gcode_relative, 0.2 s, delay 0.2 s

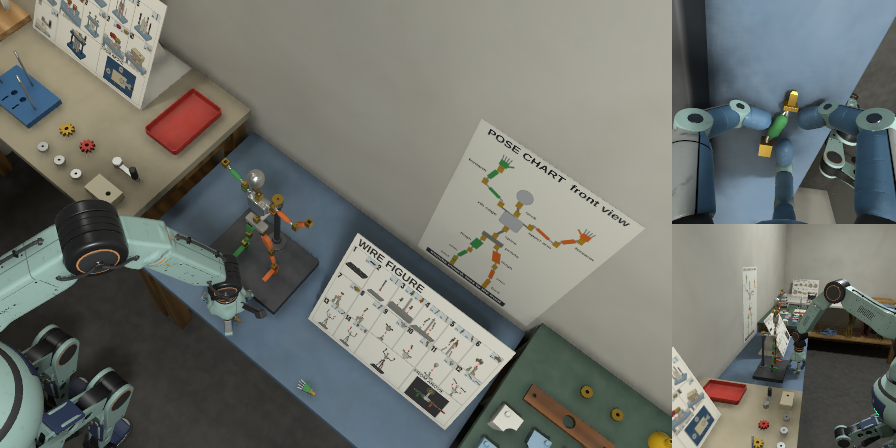R 405 -300 660, -1 0 -100, -94 34 1, 28, tips 0 -22 133, 19 11 133, -19 11 132. Base. Camera 63 -682 2192, 41 18 -89, 56 -82 9

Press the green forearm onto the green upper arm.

G91 G1 X0.0 Y0.0 Z0.0 A0.0 B0.0 C0.0 S13.5
M100 (thumb) 0.0 2.4 0.0
M100 (index) -3.3 -2.7 0.0
M100 (middle) 3.3 -1.4 0.0
